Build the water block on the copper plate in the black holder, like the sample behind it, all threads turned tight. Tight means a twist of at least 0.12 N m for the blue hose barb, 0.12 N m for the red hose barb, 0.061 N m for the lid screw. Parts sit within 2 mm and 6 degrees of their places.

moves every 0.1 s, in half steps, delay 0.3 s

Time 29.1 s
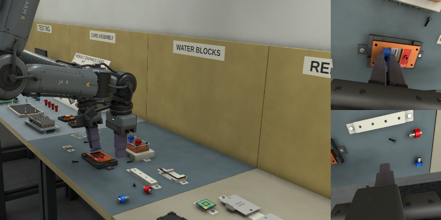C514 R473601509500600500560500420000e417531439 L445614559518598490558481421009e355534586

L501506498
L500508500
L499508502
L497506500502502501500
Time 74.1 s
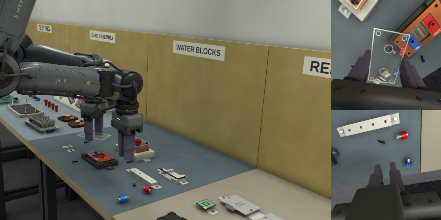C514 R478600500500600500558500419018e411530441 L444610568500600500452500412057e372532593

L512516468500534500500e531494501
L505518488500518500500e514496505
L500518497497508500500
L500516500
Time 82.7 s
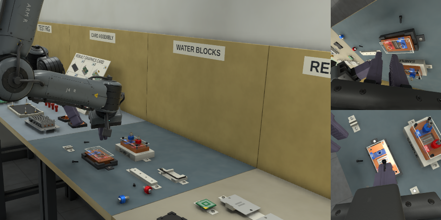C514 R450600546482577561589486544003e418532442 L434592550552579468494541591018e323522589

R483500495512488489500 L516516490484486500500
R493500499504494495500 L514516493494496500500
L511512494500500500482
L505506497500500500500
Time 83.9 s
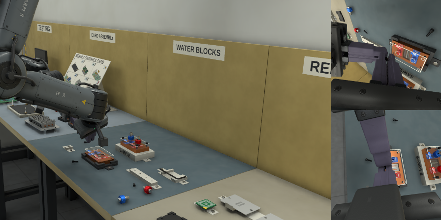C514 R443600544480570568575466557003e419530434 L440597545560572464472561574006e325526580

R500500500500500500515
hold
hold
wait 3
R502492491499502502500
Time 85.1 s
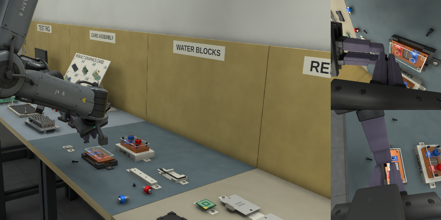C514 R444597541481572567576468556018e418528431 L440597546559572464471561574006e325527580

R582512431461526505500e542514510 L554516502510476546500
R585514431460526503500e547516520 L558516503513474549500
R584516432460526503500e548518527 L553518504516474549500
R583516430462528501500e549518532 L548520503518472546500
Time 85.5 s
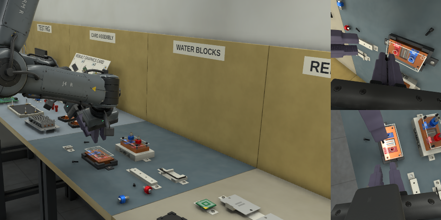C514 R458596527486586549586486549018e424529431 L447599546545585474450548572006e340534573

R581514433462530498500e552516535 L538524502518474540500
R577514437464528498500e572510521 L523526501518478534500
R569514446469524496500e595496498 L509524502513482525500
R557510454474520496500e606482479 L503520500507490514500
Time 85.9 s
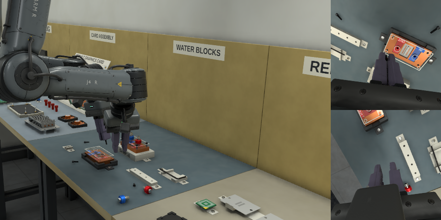C514 R476599512493597525595499532018e434533437 L459603547516598491424518562006e366538565

R539508465481514497500e599476472 L498516499503496505500
R523506477489510498500e568480480 L497516500
R511504488493506499500e538488491 L499512502
R503502497 L499506502
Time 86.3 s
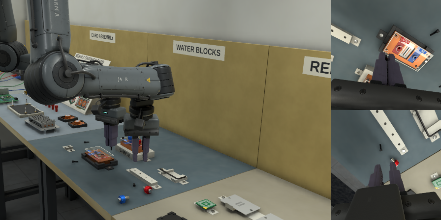C514 R490602501499600504599500515018e456530434 L461608547500600499416501554006e375537565

hold
hold
hold
R500500500
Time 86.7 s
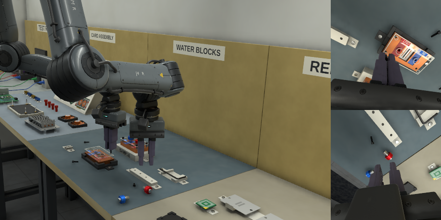C514 R492602498500600500599500511018e460528433 L461610547500600500416500554006e375537566

L502502501
L502506501
L502508501
L500510500
L500510500
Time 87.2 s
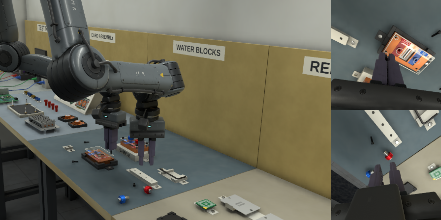C514 R492602499500600500599500512018e460528433 L461611547500600500416500554006e375537566

L500510500
L500510500
L500510500
L500510500
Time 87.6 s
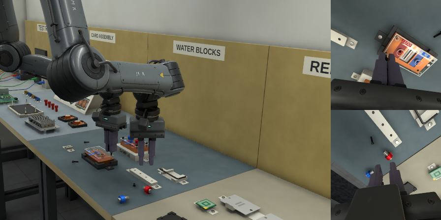C514 R492602499500600500599500512018e460528433 L461613547500600500416500554006e376537566

L500510500
L500510500
L500500500
hold
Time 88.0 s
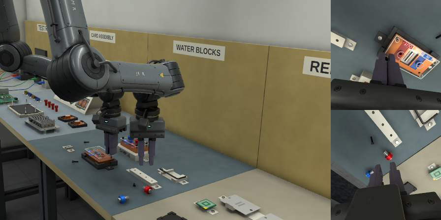C514 R492602499500600500599500512018e460528433 L461615547500600500416500554006e376537567

hold
hold
hold
hold
L500504500500550500500
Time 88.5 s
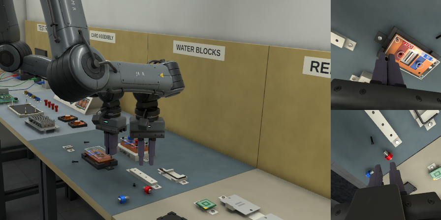C514 R492602499500600500599500512018e460528433 L461615547500600500416500554006e376537567

L500506497502598501500
L501506498500616500500
L501506498500618500500
L503506500500620500500e545484545
L502506501500620500500
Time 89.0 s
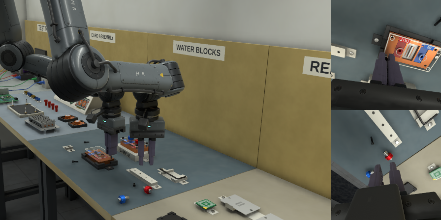C514 R492602499500600500599500512018e460528433 L461615547500600500449500586006e380536571

L500506500500618500500
L497506500500618500500
L498506499500618500500
L498506499500618500500
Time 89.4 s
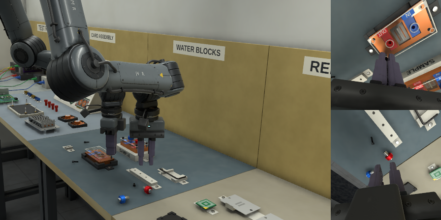C514 R492602499500600500599500512018e460528433 L461615547500600500535500594006e389532580

L498506499500620500500
L498506499500620500500
L498506499500618500500
L498506499500618500500
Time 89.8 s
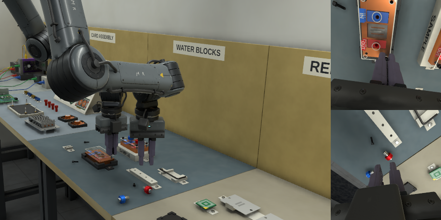C514 R492602499500600500599500512018e460528433 L461615547500600500595500532006e400526588

L498506499500618500500
L497506500500618500500
L497506500500620500500
L497506500500620500500
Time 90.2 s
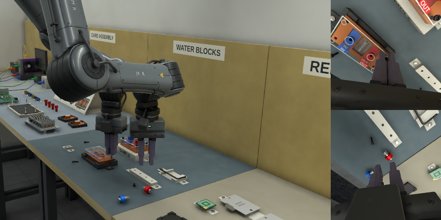C514 R492602499500600500599500512018e460528433 L461615547500600500585500447006e409518594

L497506500500620500500
L497506500500618500500
L497506500500618500500
L497506500500620500500
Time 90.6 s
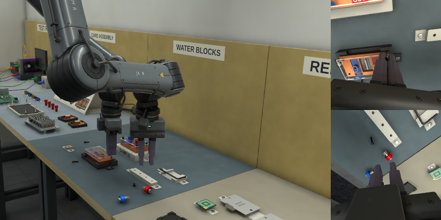C514 R492602499500600500599500512018e460528433 L461615547500600500512500401006e417510596

L497506500500620500500
L499506502500616500500
L499506502500602500500
L499506502500584500500e518480492
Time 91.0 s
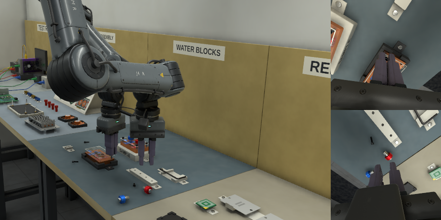C514 R492602499500600500599500512018e460528433 L461615547500600500430500429006e426502596

L499506502500562500500
L499506502500542500510e505496494
L499504502500522500500
hold
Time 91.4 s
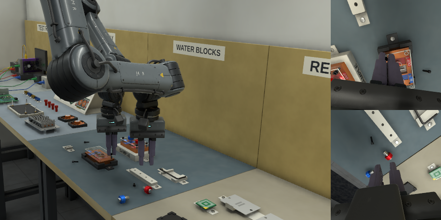C514 R492602499500600500599500512018e460528433 L461615547500600500400500490006e430496594

hold
L498504499500492500500
L500500497500452500500
L501500498500408500500
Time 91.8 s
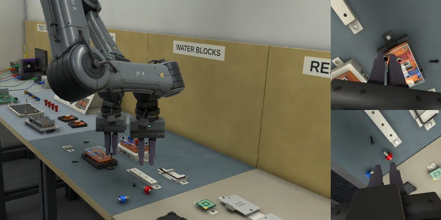C514 R492602499500600500599500512018e460528433 L461615547500600500400500504016e431496594

L499500502500388500500
L499500502500384500500
L500500500500384500500
L501502498500384500500
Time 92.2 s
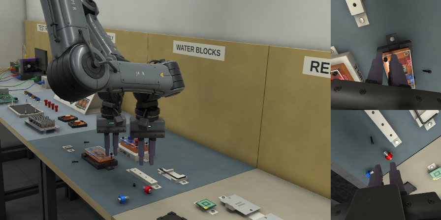C514 R492602499500600500599500512018e460528433 L461615547500600500409500459016e425502596

L500502500500382500500
L500500500500384500500
L500500500500384500500
L500500500500384500500
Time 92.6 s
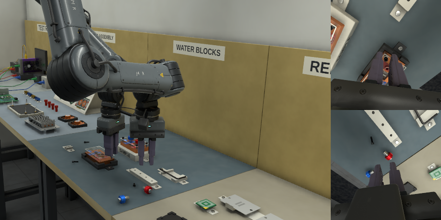C514 R492602499500600500599500512018e460528433 L461615547500600500474500403016e417510596

L500502500500384500500
L500502500500384500500
L500500497500384500500
L498500499500384500500
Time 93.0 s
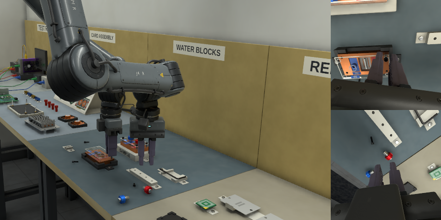C514 R492602499500600500599500512018e460528433 L461615547500600500558500419016e409518594

L500500500500384500500
L500500500500384500500
L501500498500384500500
L500500500500384500500
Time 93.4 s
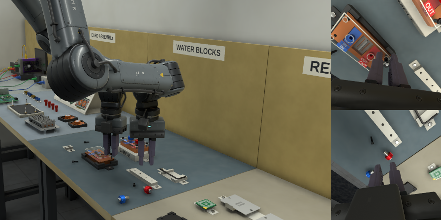C514 R492602499500600500599500512018e460528433 L461615547500600500600500494016e400525589

L500500500500384500500
L500502500500384500500
L501500498500384500500
L500500500502384501500
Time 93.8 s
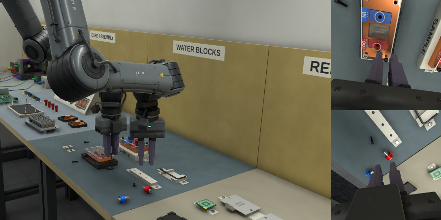C514 R492602499500600500599500512018e460528433 L461615547500600499568500574016e389532581

L500500500503384500500
L501500498501384498484
L501500498501386498500
L500500500501394498500
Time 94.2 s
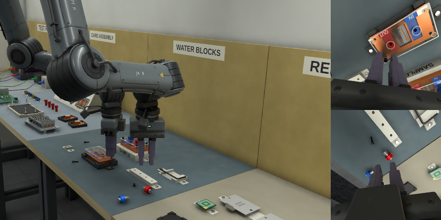C514 R492602499500600500599500512018e460528433 L461615547499600500485500599016e381536571

L500500500501434498500
L500500500500478500500
hold
hold
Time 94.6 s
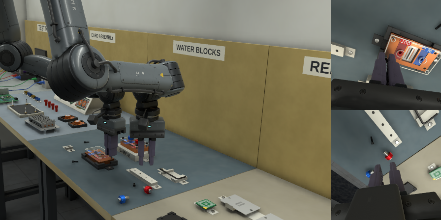C514 R492602498500600500599500512018e460528433 L461615547500600500418500557007e376537565

hold
hold
L500500500500550500500
L500500500500598500500
L502500501500616500500
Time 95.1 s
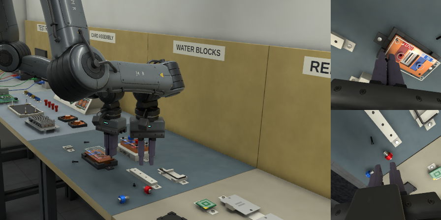C514 R492602499500600500599500512018e460528433 L461615547500600500416500554007e376537565

L502500501500618500500e532492539
L502500501500618500500
L502500501500618500500
L501500498500618500500
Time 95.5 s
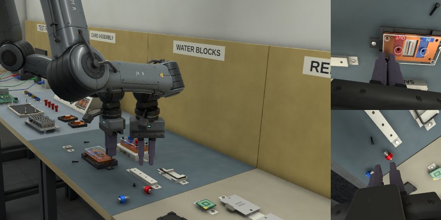C514 R492602499500600500599500512018e460528433 L461616547500600500470500595007e381536572

L501500498500618500500
L501500498500618500500
L501500498500618500500
L501500498499616502500
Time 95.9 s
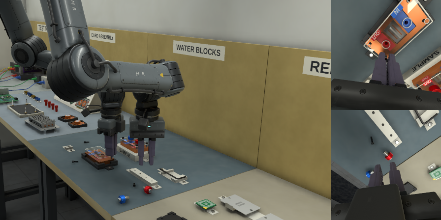C514 R492602499500600500599500512018e460528433 L461616547500600500555500583007e390532580

L500500497500616500500
L500500497500618500500
L498500499500618500500
L498500499500616500500
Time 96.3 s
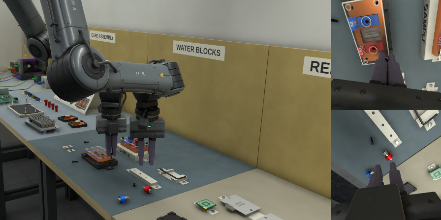C514 R492602499500600500599500512018e460528433 L461616547500600500600500510007e400525589

L498500499500616500500
L498500499500616500500
L498500499500618500500
L497500500500618500500
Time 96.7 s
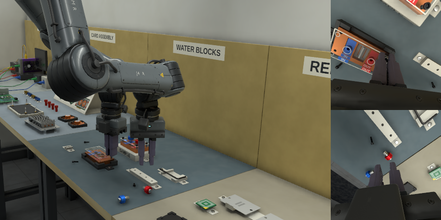C514 R493602499500600500599500512018e460528433 L461616547500600500570500429007e409518594

L497500500502616501500
L497500500502616501500
L497500500500616500500
L499500502500616500500
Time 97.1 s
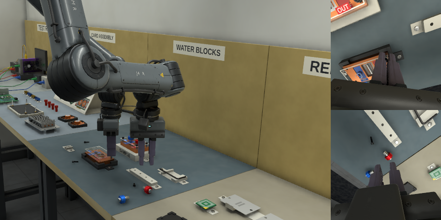C514 R493602499500600500599500512018e460528433 L461616547500600500488500401007e418510596

L499500502500614500500
L499500502500600500500
L499500502500582500500
L499500502502560501500
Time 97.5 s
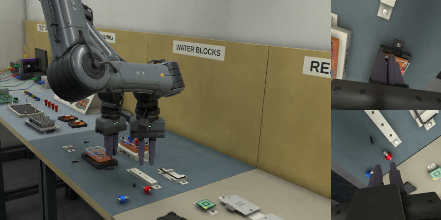C514 R492602498500600500599500512018e460528433 L461616547500600500416500446007e426501596

L500500503503542500510
L500500503501522498509
L500500503500506500500
hold
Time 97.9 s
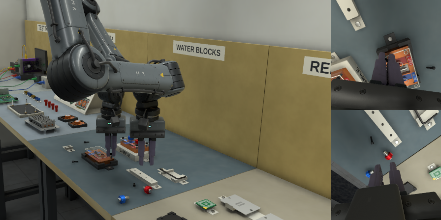C514 R492602498500600500599500512018e460528433 L461616547500600500400500499007e431496593

L501498498
hold
L501500496500492500500
L501500498500450500500
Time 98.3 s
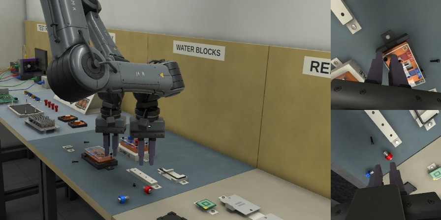C514 R492602499500600500599500512018e460528433 L461616547500600500400500505016e431496594

L500500500500406500500
L499500502500386500500
L500500500500384500500
L500500500500384500500
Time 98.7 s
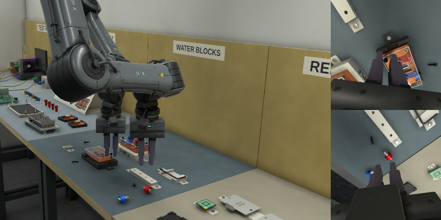C514 R492602499500600500599500512018e460528433 L461616547500600500402500480016e428499595

L500500500501384498500
L500502500501382498500
L500502500500384500500
L500500500500384500500
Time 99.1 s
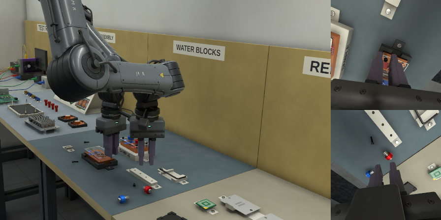C514 R492602499500600500599500512018e460528433 L461615547500600500453500411016e420508596

L500500500500384500500
L498500499500384500500
L500500500500384500500
L501500498500382500500
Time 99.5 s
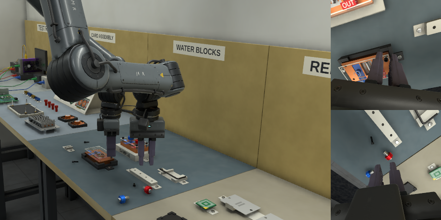C514 R492602499500600500599500512018e460528433 L461615547500600500539500408016e411516595

L500500500500382500500
L500500500500384500500
L500500500500384500500
L501500498501384498500
